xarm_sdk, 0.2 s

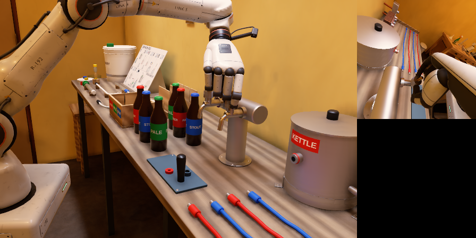R 656 177 212, 1 0 -100, -2 -100 0, 14, tips 19 41 154, 26 89 157, 9 64 89, -15 61 79, -31 59 72. Base. Camera 449 -704 467, 7 95 -31, 100 -6 1
arm.set_servo_cartesian([656.3, 176.7, 212.3, 180.0, -0.3, -1.2])
arm.set_gripper_position(86)
arm.move_thumb(19.1, 41.5, 154.4)
arm.move_index(25.7, 89.0, 156.8)
arm.move_middle(9.4, 64.1, 88.9)
arm.move_ring(-14.7, 61.2, 79.4)
arm.move_little(-31.3, 59.3, 72.4)
base.move(0.0, 0.0, 0.0)

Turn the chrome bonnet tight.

arm.set_servo_cartesian([656.0, 178.2, 218.6, 180.0, -0.1, -1.4])
arm.set_gripper_position(99)
arm.move_thumb(19.2, 39.5, 154.3)
arm.move_index(25.8, 90.0, 156.7)
arm.move_middle(9.4, 63.3, 89.6)
arm.move_ring(-15.0, 61.7, 79.0)
arm.move_little(-30.7, 59.2, 72.6)
base.move(-0.2, 0.0, 0.0)
